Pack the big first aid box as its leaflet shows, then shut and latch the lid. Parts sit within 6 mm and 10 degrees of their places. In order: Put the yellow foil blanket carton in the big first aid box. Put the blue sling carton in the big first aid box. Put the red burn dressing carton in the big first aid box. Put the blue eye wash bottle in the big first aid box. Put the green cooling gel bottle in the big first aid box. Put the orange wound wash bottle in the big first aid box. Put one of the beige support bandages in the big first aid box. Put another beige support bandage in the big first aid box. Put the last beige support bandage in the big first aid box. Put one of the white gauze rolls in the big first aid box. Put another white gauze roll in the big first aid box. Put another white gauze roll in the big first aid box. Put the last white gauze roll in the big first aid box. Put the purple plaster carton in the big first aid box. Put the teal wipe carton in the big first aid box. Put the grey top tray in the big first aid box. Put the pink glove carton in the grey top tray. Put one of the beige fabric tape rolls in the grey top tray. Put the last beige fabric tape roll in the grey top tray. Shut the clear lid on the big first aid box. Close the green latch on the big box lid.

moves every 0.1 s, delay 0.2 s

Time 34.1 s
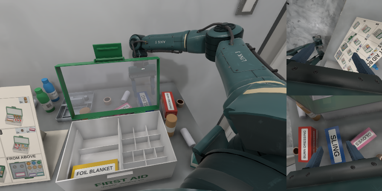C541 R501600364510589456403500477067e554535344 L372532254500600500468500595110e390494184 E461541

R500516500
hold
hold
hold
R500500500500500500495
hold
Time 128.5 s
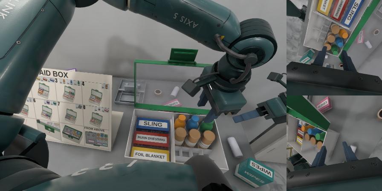C547 R581602314449585515581542541047e627527239 L541579307503600508489492599043e470504321 E521547

R509525481482511480500e492501518 L448479519497485500500
R509524481484511480500e492504518 L448483519497485501500
R510525480485510481500e492510518 L447486519497485501500
R509523481487509483500e492512517 L446491520497484501500
R507518485490508485500e491508517 L447499520497483501500
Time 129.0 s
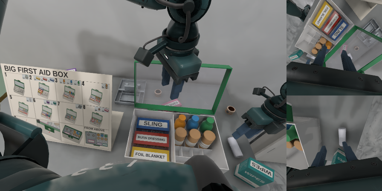C547 R586615304481598490597520512047e623528248 L516567317502600505464496593043e441499321 E521547

R505512490494505490500 L456516516497484501500
R502506496497502496500 L472535510498487501500
L486544505499492501500
L495538502
L499525500
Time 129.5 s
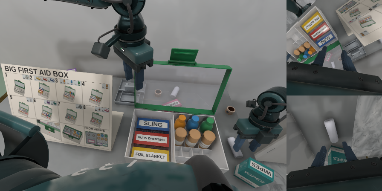C547 R589624298500597476600500499047e620532254 L493571326501600500440500580043e418505319 E521547

L500511499
hold
L500500500
hold
R500505500
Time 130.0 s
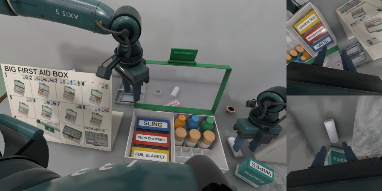C547 R589624298500597476600500499047e620532255 L491583326500600500438500578043e418510321 E521547

R501513501500498500500
R502519501
R501521500e500518502
R501520500e500520500
R500519500 Le502497499
R500514500
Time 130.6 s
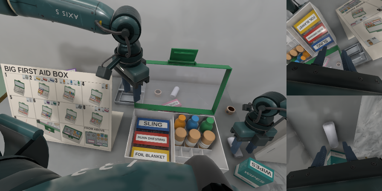C547 R589631298500597476600500501047e619536256 L491583326500600500438500578043e418510321 E521547

hold
R500501500
hold
R500500500500499500500
hold
R500500500
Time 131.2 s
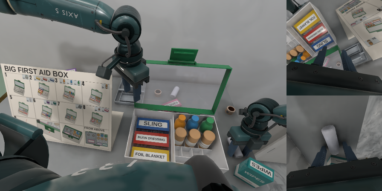C547 R589636298500597476600500501047e619541256 L491583326500600500438500578043e419509321 E521547

R500500500500500500495
hold
hold
R500500500500500500495
hold
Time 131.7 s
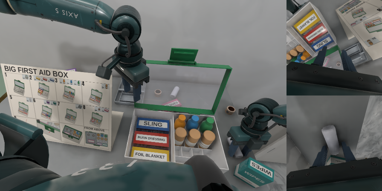C547 R589636298500597476600500502042e619541256 L491583326500600500438500578043e419509321 E521547

R500500500500500500495
hold
R500500500500500500495
hold
R500500500500500500495
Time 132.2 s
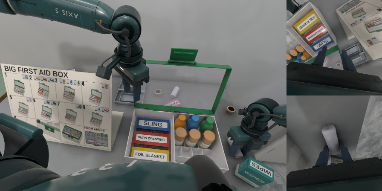C547 R589636298500597476600500502028e619541256 L491583326500600500438500578043e419509321 E521547

hold
hold
R500493500500500500495 L505497497500503499500
R500482500 L514491492499508498500
R497471501501496505500 L524483486499515496500
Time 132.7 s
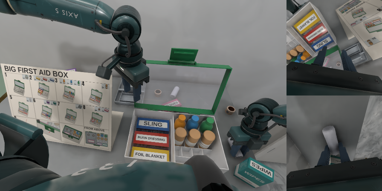C547 R589636298500597476600500502025e619541256 L491582326500600500438500578043e419509321 E521547

R493464501503490512505 L529475482499520495500
R487461500504484517500 L532473480499525493500
R482459501506481520500 L534476479499528492500
R477461501507480521500 L533485479500529491500e518497504
R474464502509480522500 L534495479501530491500e519501506
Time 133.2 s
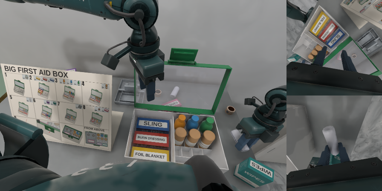C547 R585619298487597480597517519024e623535250 L505572318509600497468506595043e425506322 E521547

R471469502510480522500 L533506479502530491500e521507508
R469474502512480522500 L532514480502529491500e522512510
R467478502514480522500 L529515482502525491500
R466483502516480522500 L524511485502519493500
R464488502517481521500 L516506490502512495500
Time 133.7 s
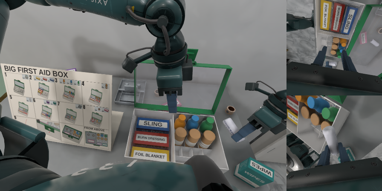C547 R571602299456589487570543557024e627535241 L522573307522597492521504598043e436508325 E521547

R462493502518482520500 L508502496
R460497501520484520500 L501501499
R459500501521485520500e498520501
R459503502521486519500
R458504502521487517500 L500500500
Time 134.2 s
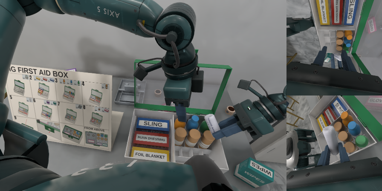C547 R552597300429571495531537588024e627543239 L527575303526596490535500594043e441511327 E521547

R461503501519490515500
R468500501515493512500
R479499500510496507500
R490499500
R498499500501500501500
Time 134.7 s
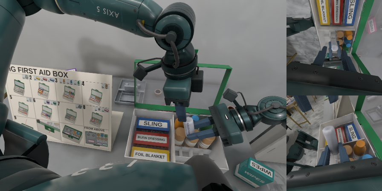C547 R533598301414550500507511599024e624555242 L527575303526596490535500594043e441511327 E521547

hold
hold
L504506499499500504500
L509513498499501508500
L511518497499501509500
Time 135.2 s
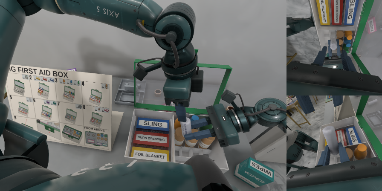C547 R531598301413549501506509599024e624557242 L527575303526596490535500594043e441511327 E521547

L510518497500501508500
L507519497
L504517498
L501511499
L500504499
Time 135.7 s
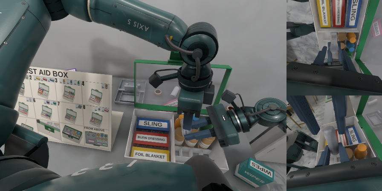C547 R531598301413549501506509599024e624557242 L532584302514598489536506593043e454513328 E521547

hold
hold
L500500500500500500495
hold
L500500500500500500495
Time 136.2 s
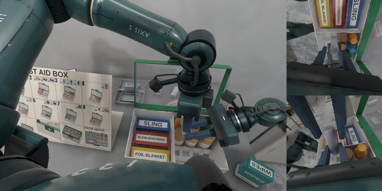C547 R531598301413549501506509599024e624557242 L532586301514598489536506593043e455514328 E521547

hold
L500500500500500500495
hold
L500500500500500500495
hold
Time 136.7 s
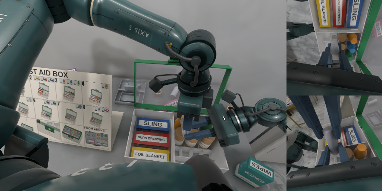C547 R531598301413549501506509599024e624557242 L532586301514598489536506593028e455514328 E521547

L500500501500500500495
hold
L500500501500500500495
R500500500500499500505
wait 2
R500500499
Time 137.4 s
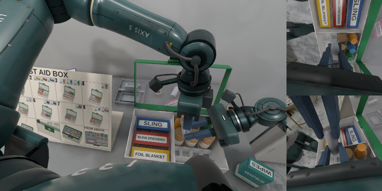C547 R531598301413549501506510599024e624557242 L532586301514598488536506593024e455514328 E521547

hold
hold
R500500499501500500521
hold
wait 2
R500500501
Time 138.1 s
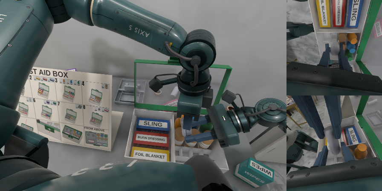C547 R531598301413549501506509599043e624557242 L532586302514598489536506593025e455514328 E521547

hold
R506497500 L500494500
R516491500 L498485501e496490497
R526484500500500501500 L497480501502498501500
R532480500501500502500 L497482499504494503500
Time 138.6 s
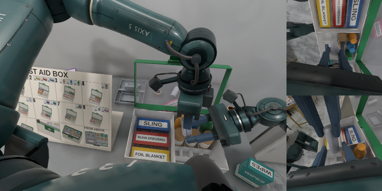C547 R533597301413549501506509599045e624556241 L532585301514598489536506593025e455514328 E521547

R538484501502501504500 L498493494508489506500
R547496501503502507500 L498508488511486508500
R555507501504502508500e505504476 L498517484512486507500
R557512501505502506500e504501481 L498518485510489505500
R556513502504501502500 L498513490506493503500
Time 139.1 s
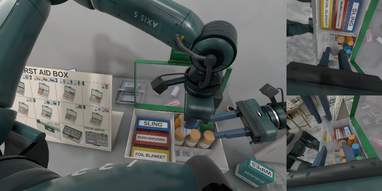C547 R553591301410543504508506600045e628554231 L531582298506600503520496598025e459505324 E521547

R554515502504500496500 L499507496
R548512503504499489500
R538508503503498482500 L500500500
R526503503502498477500
R516501502501497476500
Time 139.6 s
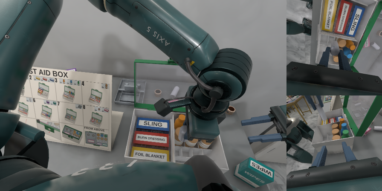C547 R581598302412548508508497600045e629554225 L530586295501599511512489599025e468502321 E521547

R511499502500497475500
R508498501500496475500
R507498501500496475500
R507498501500496476500
R508497502500495476500
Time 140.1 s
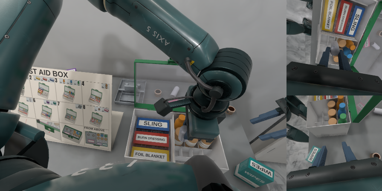C547 R588598303441580505500494600045e630546226 L530586295501599510512489599025e468502321 E521547

R509498501500495476500e498486513
R510499501500495477500e498485512
R512500501500495478500e497488513
R513501501499496481500e496495512
R513501501499496483500e497496510
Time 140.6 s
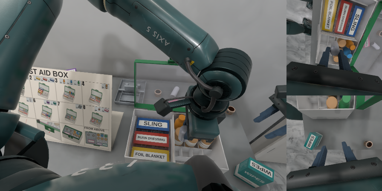C547 R593597303479598501490496599045e630540231 L530586295501599510512489599025e468502321 E521547

R510501500500497488500
R505501500
hold
hold
hold
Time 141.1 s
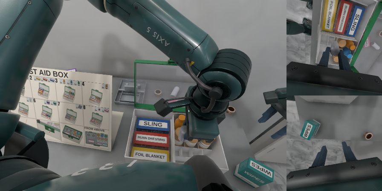C547 R598598304500600500485500599045e629538235 L530586295501599510512489599025e468502321 E521547

L502504500500499503500
L504510500499498506500
L503524500499499505500
L501536500500500502500
L500543500e516519502
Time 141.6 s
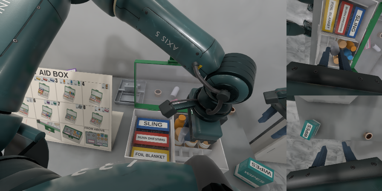C547 R598598304500600500485500599045e629538235 L531589295496599510511491599025e471503320 E521547

L500544500e515520502
L500537500e512519502
L499529500e508515502
L499524501
L500522501
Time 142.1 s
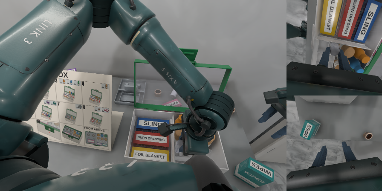C547 R598598304500600500485500599045e629538235 L531610295495599510511491599025e479513321 E521547

L500521501
L500519501
L500511500
hold
hold
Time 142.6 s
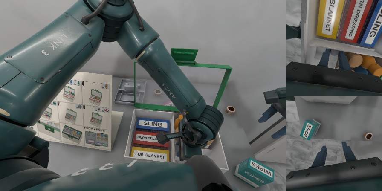C547 R598598304500600500485500599045e629538235 L531621295495599510511491599025e483521322 E521547

R495496506502503505517 L500500500500500500510
R489491513505507511500 L500500500500500500507
R485487517507511516500
R483485519508513520500 L500498500
R483485520507514522500 L500491499
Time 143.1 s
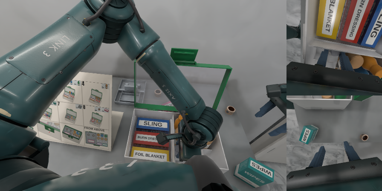C547 R595595307490599505492494599060e629538235 L531621295495599510511491599032e483521322 E521547

R484485520507514523500 L501482498
R484485519506513524500 L501472499
R485485518505513525500 L501463500
R485485517504512525500 L500455500
R486485516503512525500 L498450501
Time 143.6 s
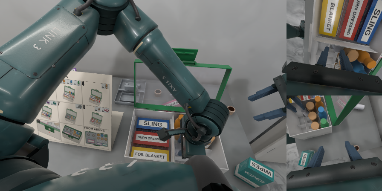C547 R586587317455586523521485597062e630541232 L531612295495599510511491599032e481517322 E521547

R486484517503511526500e500509497 L489448507498501500500
R486484517502510526500 L479450513497502500500
R486484517501508526500 L467459521497502499500
R486483516500507527500 L459466526497502499500e438487503
R487482517500507527500 L454473529
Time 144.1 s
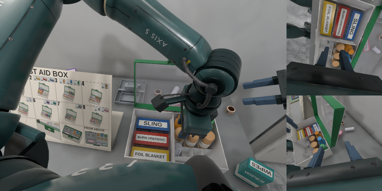C547 R579579326427557538544496590062e630546231 L526586298496600508513493599032e467504322 E521547

R487483516499506526500 L452477530498502500500
R489486514499504521500 L451481531497502500500
R491488511500502516500 L449483532497502500500
R495493506500501509500 L449485532498502500500
L450486532498501500500e446515483
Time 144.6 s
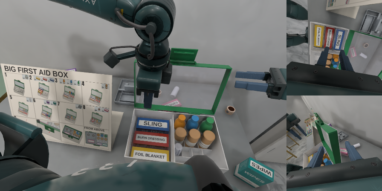C547 R573570334414522546550518585062e627556234 L501573314499600503517497599032e432502322 E521547

L450488532498501500500e452514480
R500500500 L452489531
L461492526499501500500
L471494520
L484497511
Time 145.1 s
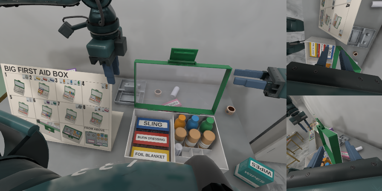C547 R572569335413518546549521585062e626557235 L476566330501600501519499598032e405510313 E521547

L494499504
hold
hold
R490501506 L500501500500500501515
R481503511
R475505515 L500500501500500500500
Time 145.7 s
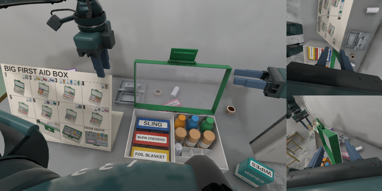C547 R572569335413518546549521585062e626557235 L470565334500600500520500598032e399513310 E521547

R475504514501500500500
R478501507503499500500 L500500500
R484499498506496500500
R490496487511493500500
R494493478515491501500
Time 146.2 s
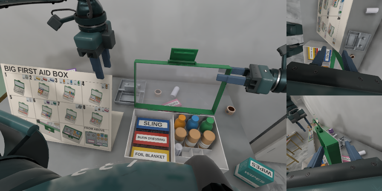C547 R561571341413517546548519585062e623560242 L470565334500600500520500598047e399513310 E521547

R496493473517490501500e503507487
R495495473517490500500e502506488
R495497473516490499500
R495499473515489498500
R496501474515489498500
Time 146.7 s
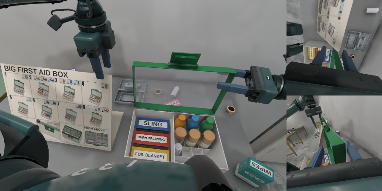C547 R557568330407506535535496594062e623564238 L470565334500600500520500598047e399513310 E521547

R497502475515490497500 L502501501500499500500
R497504474516490497500 L511508507501496499500
R497506475516490496500 L523515514502492499500
R497508475515490496500 L535520522502486499500
R498510475515490495500 L543521526503481498500e541492523
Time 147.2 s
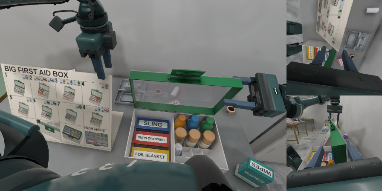C547 R555569317402503519517468593062e624567233 L472566336501600501517499599047e401513312 E521547

R498512475516490494500 L547522528504477497500e544494522
R499514475517491493500 L546522528505476496500e544499520
R499516475518491493500 L545525527505475495500e544503518
R500519475519491492500 L544527527504475495500
R500523476521492492500 L542531526504476495500
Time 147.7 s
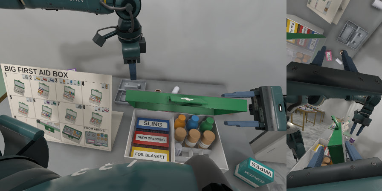C547 R554574303401510503497442581062e624568228 L494577348503600506483495598047e421511323 E521547

R500525477522493491500 L541534525504476494500
R500524481519494492500 L539538524504477494500
R501519486515495493500 L537540523503478494500
R501512493509497496500e502496495 L536543523503479494500
Re502496499 L535544522503480494500
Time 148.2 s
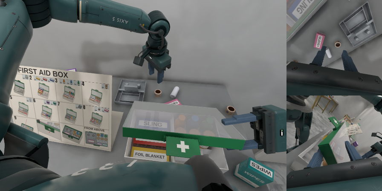C547 R554586291403525497477419554062e625569221 L516594361507599513442493582047e444518330 E521547

R500500500 L535544522503481494500
L534541521502483495500
L530533518502486496500
L523524514502490496500
L513512508502494497500
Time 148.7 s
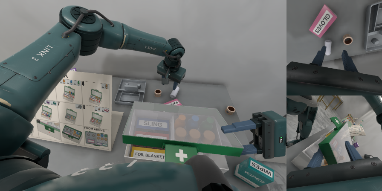C547 R554589289404529497473416546062e626568219 L534617372510598519417498556047e466535330 E521547

L504504504
hold
hold
L502508498
L503516497500499500500
